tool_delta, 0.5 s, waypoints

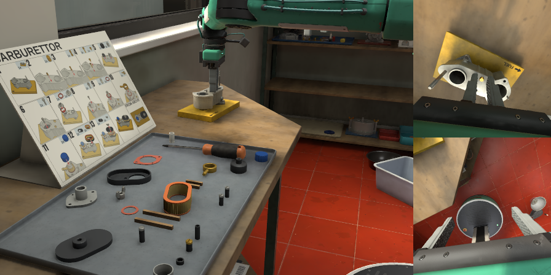R 337 145 1360, 0 100 0, 60 0 80, 110. L 25 320 1329, 0 100 -1, -23 -1 -97, 18. Base. Camera 404, 0 34 94, 100 -1 0

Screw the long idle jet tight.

R500500500500500500500 L499500499500501382496 B500500500
